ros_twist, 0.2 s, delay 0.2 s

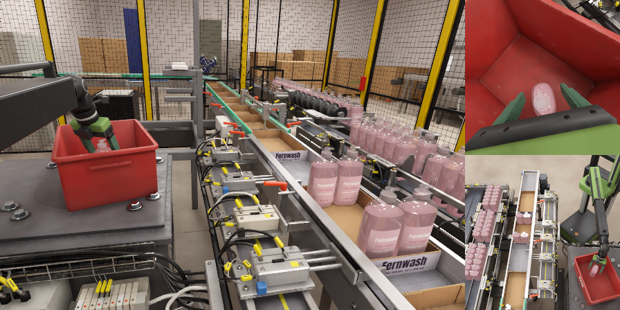R 766 654 77, 35 14 -93, 37 -93 0, 85. Camera 265 -194 425, 78 51 -36, 55 -83 3

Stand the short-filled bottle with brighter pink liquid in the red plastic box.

twist: {linear: {x: 0.000, y: 0.001, z: 0.101}, angular: {x: 0.00, y: 0.00, z: 0.00}}
gripper: {position: 0.085}
